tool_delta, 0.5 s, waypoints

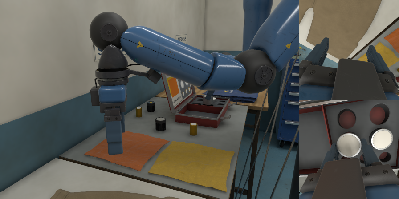R 330 367 1289, -31 94 14, 39 0 92, 57. L -78 224 474, 0 100 0, -6 0 100, 94. Base. Camera 457, -1 28 96, 100 3 0

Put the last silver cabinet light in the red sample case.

R496498508500500500494 L500500500 B499500500
